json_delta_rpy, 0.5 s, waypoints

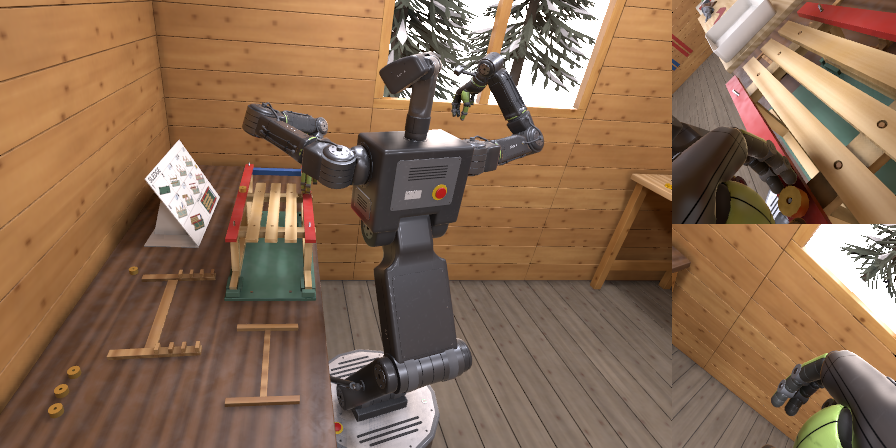R 359 -404 479, 0 0 -100, 98 -18 0, 34, tips 15 22 125, 24 71 126, 6 72 126, -10 40 66, -22 39 60. L 383 183 219, 1 -1 -100, 91 -42 1, 30, tips 15 -25 124, 24 -70 125, 6 -70 126, -10 -41 62, -22 -40 56. Base. Camera -917 616 831, 80 -35 -48, -36 -93 7

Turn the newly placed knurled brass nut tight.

{"right": {"position": {"x": 0.2, "y": 1.1, "z": 0.3}, "rotation": {"roll": -0.1, "pitch": 0.0, "yaw": 0.0}, "thumb": {"thumb_x": -0.1, "thumb_y": -0.3, "thumb_z": 0.0}, "index": {"index_x": 0.0, "index_y": 0.4, "index_z": 0.0}, "middle": {"middle_x": 0.0, "middle_y": -0.4, "middle_z": 0.1}, "ring": {"ring_x": 0.0, "ring_y": -0.1, "ring_z": 0.0}, "little": {"little_x": 0.5, "little_y": 0.0, "little_z": -0.5}}, "left": {"position": {"x": -0.4, "y": 2.5, "z": -1.1}, "rotation": {"roll": -0.5, "pitch": 0.4, "yaw": 66.9}, "grip": 0.32, "thumb": {"thumb_x": 0.0, "thumb_y": 1.1, "thumb_z": 0.0}, "index": {"index_x": 0.0, "index_y": -0.1, "index_z": 0.0}, "middle": {"middle_x": 1.0, "middle_y": 0.0, "middle_z": 0.0}, "ring": {"ring_x": 0.0, "ring_y": -0.2, "ring_z": 3.7}, "little": {"little_x": 0.7, "little_y": 0.0, "little_z": 2.7}}}
